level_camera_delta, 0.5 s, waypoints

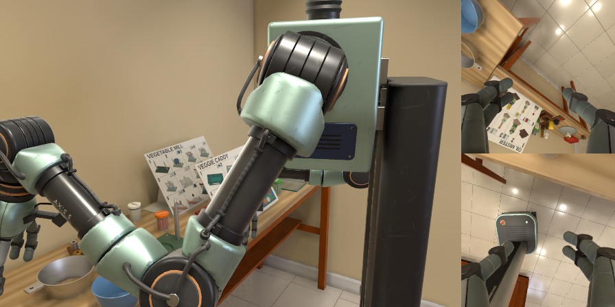R 38 558 1036, -3 100 -4, 24 4 97, 71, tips 0 -45 145, 12 44 146, -12 44 147. L -378 334 538, -29 95 10, 10 13 -99, 71, tips 0 44 145, 12 -44 147, -12 -44 147. Base. Camera 1520, -1 26 97, 100 3 0

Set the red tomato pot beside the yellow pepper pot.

R359481552505538494501t500499500i500500500m500500500 L500500501500500500501t500500500i500500500m500500500 B500500500
